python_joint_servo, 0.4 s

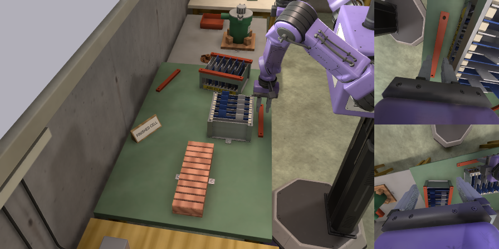R joints 135 76 70 139 73 121 -159, 319 -240 292, 0 0 -100, 0 100 0, 94. L joints 128 -6 44 114 -47 -42 10, 348 -13 69, 0 0 -100, 100 5 0, 27. Torso joints 766. Base. Camera 406 1103 944, 17 -73 -66, -98 -21 -2
right.servo_j([2.351, 1.330, 1.227, 2.429, 1.279, 2.113, -2.770])
right.gripper.move(0.094)
left.servo_j([2.228, -0.107, 0.761, 1.982, -0.828, -0.726, 0.174])
left.gripper.move(0.027)
torso.move(0.766)
base.move(0.000, 0.000, 0.000)

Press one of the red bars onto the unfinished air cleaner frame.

right.servo_j([2.350, 1.331, 1.227, 2.428, 1.279, 2.113, -2.770])
left.servo_j([2.216, -0.135, 0.746, 1.984, -0.854, -0.691, 0.190])
left.gripper.move(0.059)
